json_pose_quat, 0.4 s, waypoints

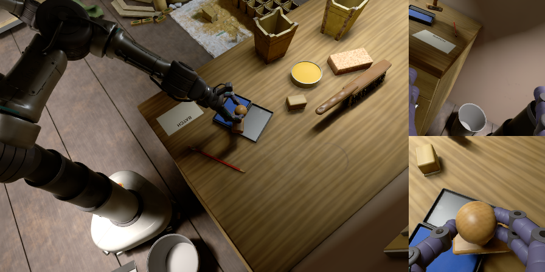R 395 -410 108, 35 -66 -67, -88 -47 0, 23, tips 0 -18 96, 8 17 97, -8 16 97. L 301 105 155, -19 -96 -19, -94 12 33, 83, tips 0 50 96, 8 -49 97, -8 -49 97. Camera 105 -571 628, 32 33 -89, 57 -82 -10
{"right": {"position": [0.395, -0.410, 0.108], "rotation": [0.209, 0.784, -0.468, 0.350], "gripper": 0.023, "thumb": [0.000, -0.018, 0.096], "index": [0.008, 0.017, 0.097], "middle": [-0.008, 0.016, 0.097]}, "left": {"position": [0.301, 0.105, 0.155], "rotation": [0.555, 0.584, -0.503, 0.313], "gripper": 0.083, "thumb": [0.000, 0.050, 0.096], "index": [0.008, -0.049, 0.097], "middle": [-0.008, -0.049, 0.097]}}

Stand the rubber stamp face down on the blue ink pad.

{"right": {"position": [0.422, -0.380, 0.107], "rotation": [0.290, 0.693, -0.545, 0.373], "gripper": 0.008, "thumb": [0.000, 0.000, 0.088], "index": [0.008, 0.001, 0.091], "middle": [-0.008, 0.002, 0.091]}}
